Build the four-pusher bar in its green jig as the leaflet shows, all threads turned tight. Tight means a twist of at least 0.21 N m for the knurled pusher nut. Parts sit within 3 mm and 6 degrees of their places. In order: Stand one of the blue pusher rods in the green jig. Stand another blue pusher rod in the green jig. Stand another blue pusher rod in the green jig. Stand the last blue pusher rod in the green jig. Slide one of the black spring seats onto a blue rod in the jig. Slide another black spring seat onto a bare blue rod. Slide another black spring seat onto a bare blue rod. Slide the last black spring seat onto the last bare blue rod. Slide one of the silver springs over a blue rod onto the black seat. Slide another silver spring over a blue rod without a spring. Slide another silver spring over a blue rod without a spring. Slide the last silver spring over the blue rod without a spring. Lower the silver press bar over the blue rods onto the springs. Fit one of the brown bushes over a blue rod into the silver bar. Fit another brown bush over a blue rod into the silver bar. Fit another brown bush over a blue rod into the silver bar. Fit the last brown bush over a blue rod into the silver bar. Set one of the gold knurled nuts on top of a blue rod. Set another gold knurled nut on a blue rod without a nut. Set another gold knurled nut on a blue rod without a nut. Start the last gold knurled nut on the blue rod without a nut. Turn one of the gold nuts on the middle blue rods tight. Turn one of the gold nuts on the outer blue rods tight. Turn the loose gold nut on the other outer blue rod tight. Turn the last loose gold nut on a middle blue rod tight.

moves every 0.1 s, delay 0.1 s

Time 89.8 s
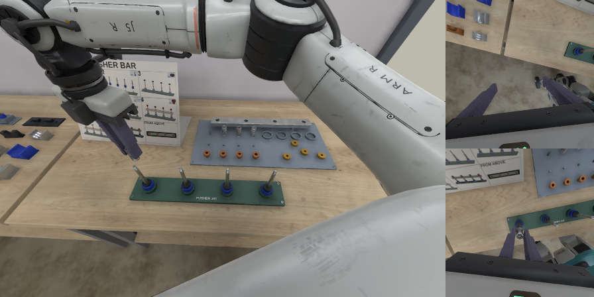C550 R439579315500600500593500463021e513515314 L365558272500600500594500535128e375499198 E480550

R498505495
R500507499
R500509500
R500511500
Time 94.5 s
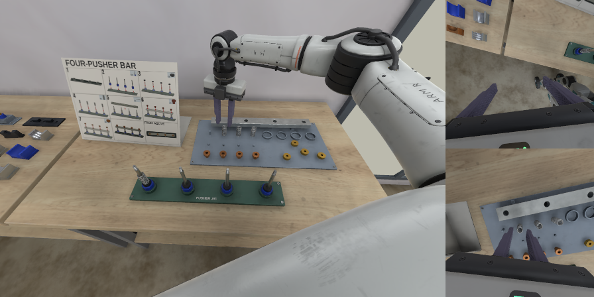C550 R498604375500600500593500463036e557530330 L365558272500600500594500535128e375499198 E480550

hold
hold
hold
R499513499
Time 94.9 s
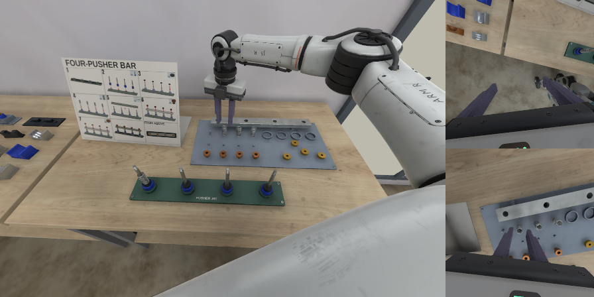C550 R498604375500600500593500463036e557530330 L365558272500600500594500535128e375499198 E480550

R498524498
R499524499
R500517500
R500509500
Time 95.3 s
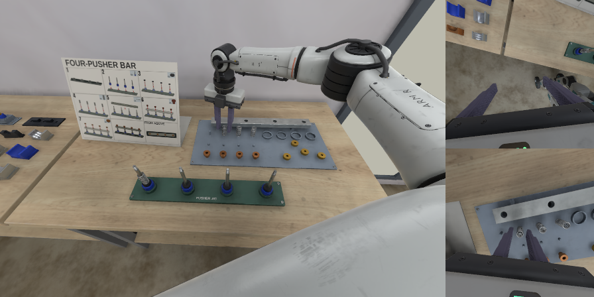C550 R497613375500600500593500463036e556534330 L365558272500600500594500535128e375499198 E480550

hold
R500500500
hold
R500500500500500500464
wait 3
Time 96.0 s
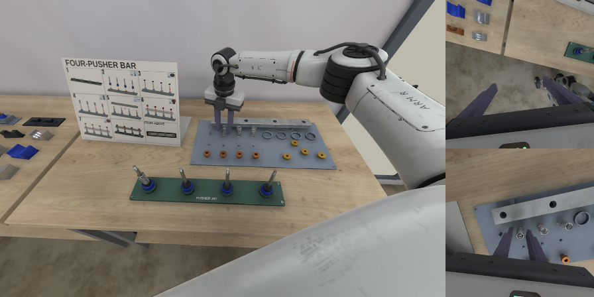C550 R497614375500600500593500463036e556535330 L365558272500600500594500535128e375499198 E480550

hold
hold
R500498500
R500487500
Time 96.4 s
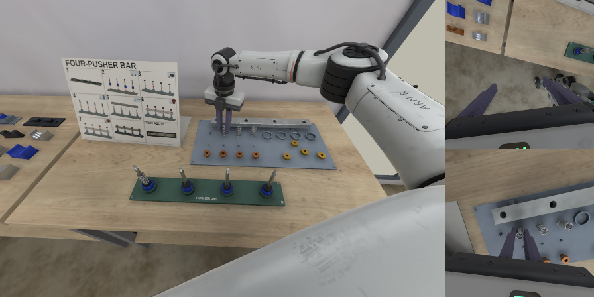C550 R497614375500600500593500463021e556535330 L365558272500600500594500535128e375499198 E480550

R499474498
R495468489
R490468478
R485471467
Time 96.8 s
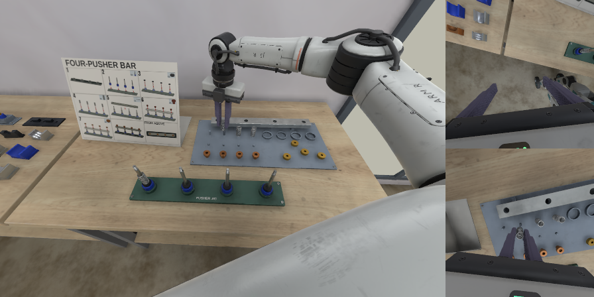C550 R495601370500600501593500463021e558528329 L365558272500600500594500535128e375499198 E480550

R481475459
R479478454e498483498
R477480452
R476482450
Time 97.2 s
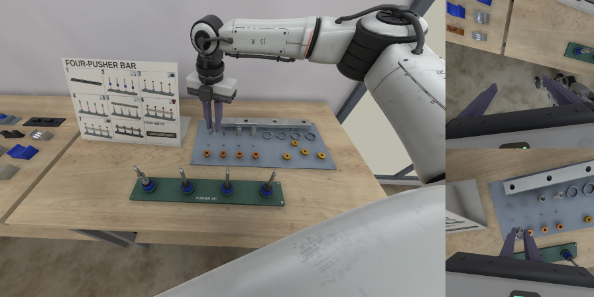C550 R486591350500600501593500463021e558521329 L365558272500600500594500535128e375499198 E480550

R476482449
R476482450
R477483452
R480485458
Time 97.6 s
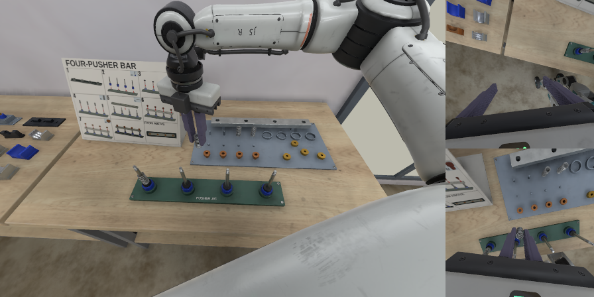C550 R476583328500600501593500463021e551516327 L365558272500600500594500535128e375499198 E480550

R485489466
R489492476
R493495485
R496497493
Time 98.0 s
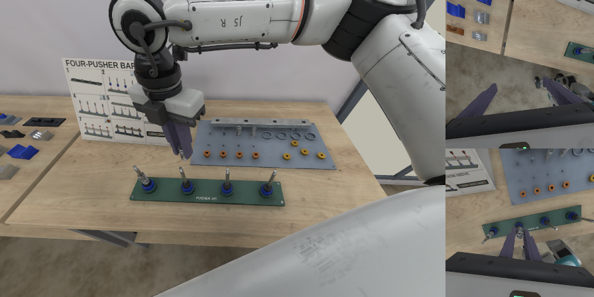C550 R471579317500600500593500463021e545513326 L365558272500600500594500535128e375499198 E480550

hold
R500500500
hold
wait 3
R497500493
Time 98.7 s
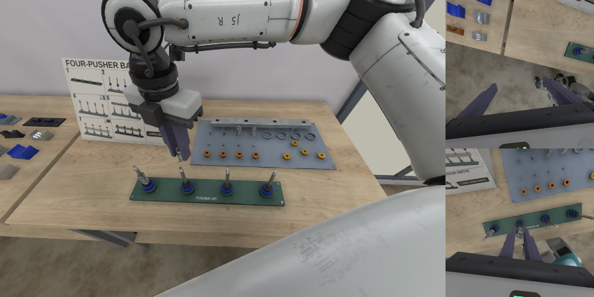C550 R470579316500600500593500463021e545513326 L365558272500600500594500535128e375499198 E480550

R495501487e493494497
R496503490e495496498
R498505495
R499507498
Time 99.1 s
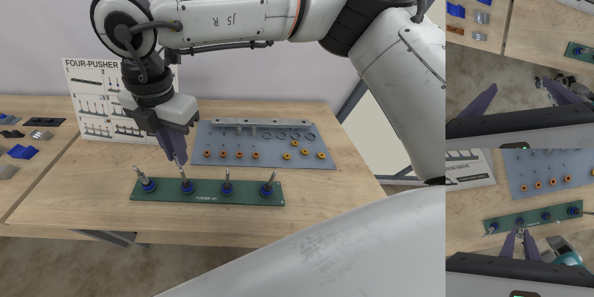C550 R469580312500600500593500463021e543512325 L365558272500600500594500535128e375499198 E480550

R500509500
R500511500
R500513500
R500518500
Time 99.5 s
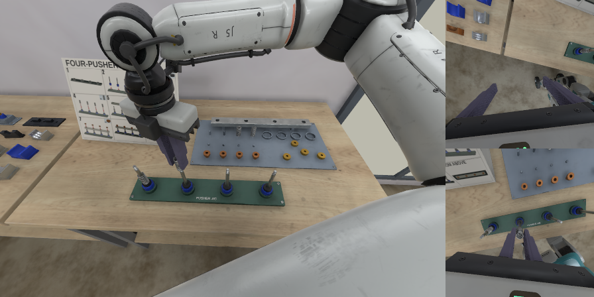C550 R469584312500600500593500463021e542514326 L365558272500600500594500535128e375499198 E480550

R500524501
R500529500
R500531500
R500526500
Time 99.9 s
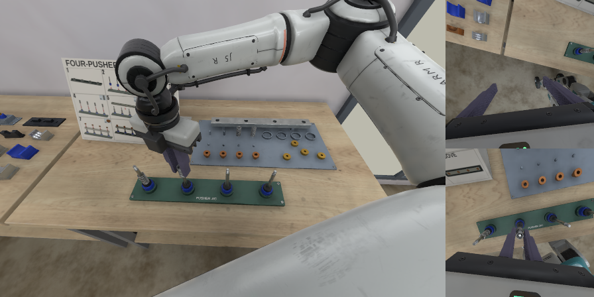C550 R469595312500600500593500463021e541520327 L365558272500600500594500535128e375499198 E480550

R500519500
R500513500
R500508500
R500504500
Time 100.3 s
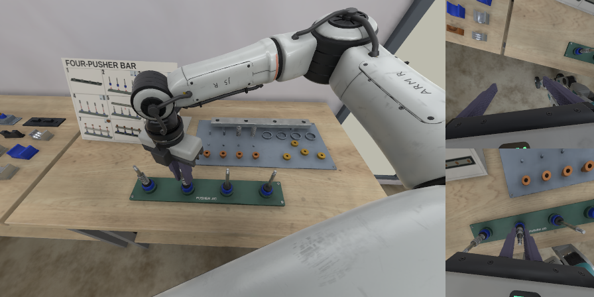C550 R469603312500600500593500463021e541524328 L365558272500600500594500535128e375499198 E480550

hold
hold
R500501500500500500515
hold
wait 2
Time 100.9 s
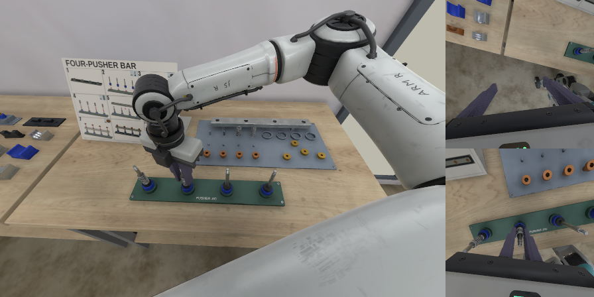C550 R469604312500600500593500463033e541524328 L365558272500600500594500535128e375499198 E480550

hold
hold
R500491501
R501475501
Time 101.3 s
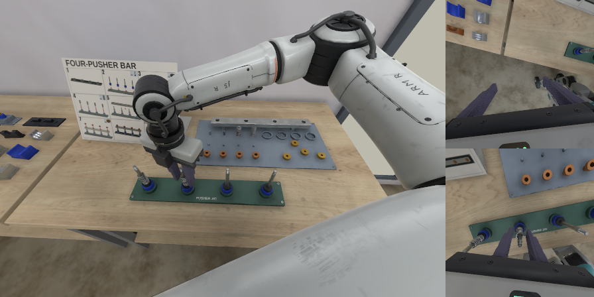C550 R469603312500600500593500463036e541523328 L365558272500600500594500535128e375499198 E480550

R503462504
R506456509
R512459517e515479497
R519467526
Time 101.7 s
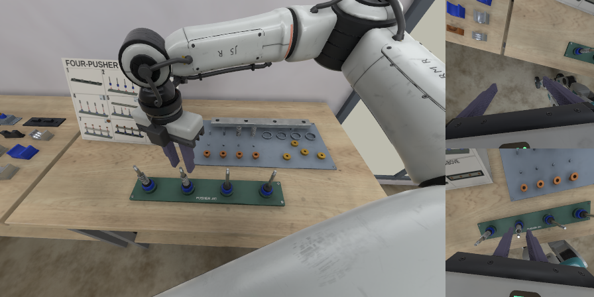C550 R472585317500600500593500463036e546515327 L365558272500600500594500535128e375499198 E480550

R525481534
R530498542
R533512547
R534522548
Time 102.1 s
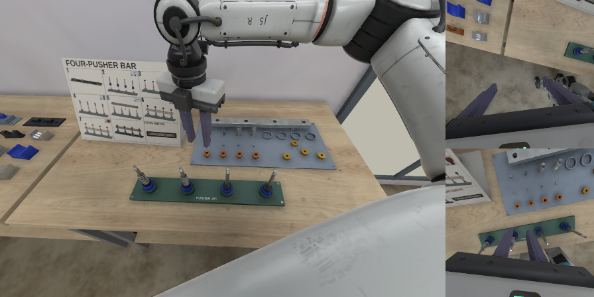C550 R484582334500600500593500463036e559516327 L365558272500600500594499535128e375499198 E480550

R534526547
R534526547
R533525547
R533526547e513511499
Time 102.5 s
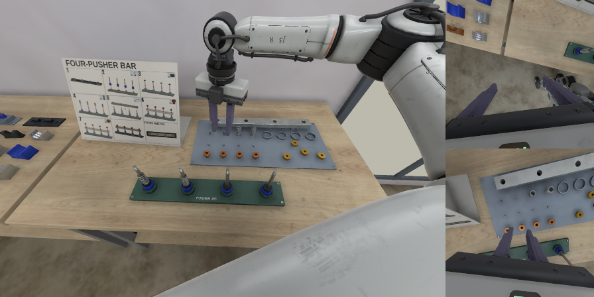C550 R499594355500600499593500463036e569524328 L365558272500600500594500535128e375499198 E480550

R530524543
R526520536
R520515528
R513510519
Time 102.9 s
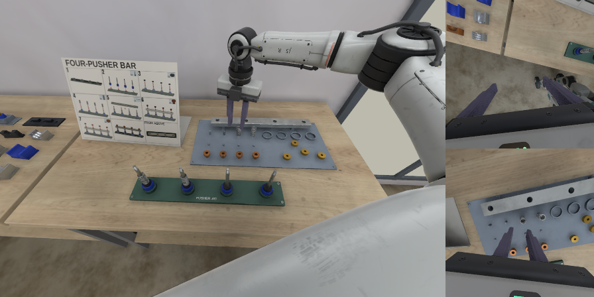C550 R510603372500600499593500463036e571528328 L365558272500600500594500535128e375499198 E480550

R507505511
hold
hold
hold
